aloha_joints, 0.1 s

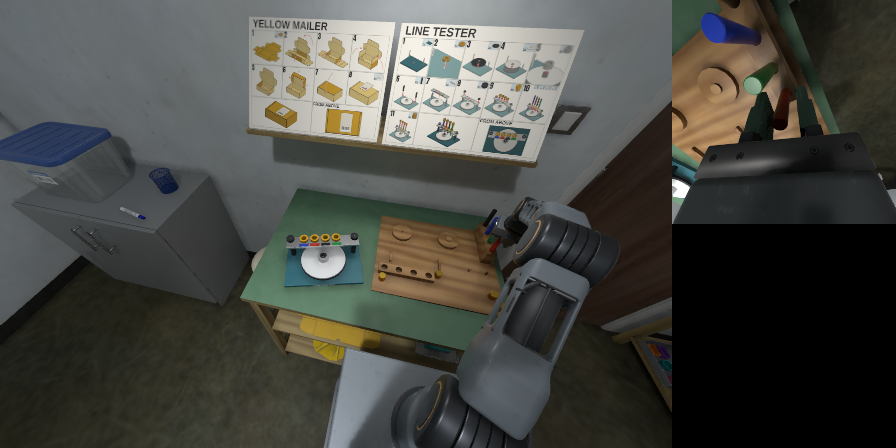R joints 25 55 69 3 40 -8, 635 -260 129, 27 -9 -96, -33 -95 -1, 30. Torso joints 548. Base. Camera 17 184 774, 65 15 -74, 22 -98 0
[0.436, 0.954, 1.196, 0.056, 0.701, -0.141, 0.32, 0.548, 0.000, 0.000, 0.000]

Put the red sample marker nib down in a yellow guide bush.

[0.436, 0.977, 1.197, 0.058, 0.677, -0.143, 0.32, 0.548, 0.000, 0.000, 0.000]
